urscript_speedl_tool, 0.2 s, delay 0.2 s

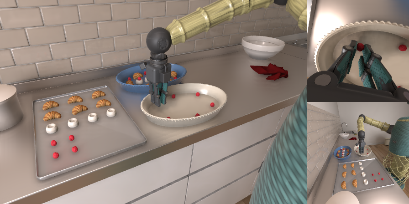R 24 418 700, 1 100 1, 80 -2 60, 16. Base. Camera 475, 0 53 85, 100 -1 0

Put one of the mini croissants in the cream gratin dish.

speedl(in_tool([0.000, -0.001, 0.029, 0.01, 0.01, 0.00]), a=5)
rq_move(219)
set_base([0.000, 0.000, 0.00])
